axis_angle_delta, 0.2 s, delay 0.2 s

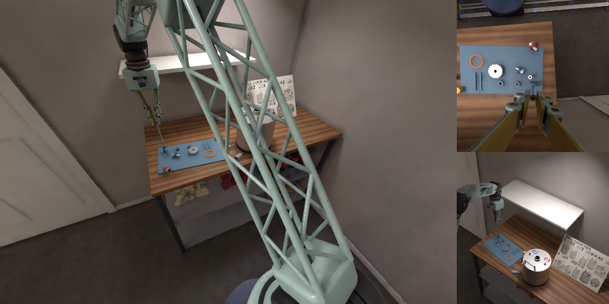R 880 202 223, 0 1 -100, 23 97 1, 15. Camera 57 176 658, 69 -31 -66, -41 -91 0

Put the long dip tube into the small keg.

position: 0.0 0.0 0.8; rotation: 0.22 -0.97 -0.11 0.1; gripper: 0.9
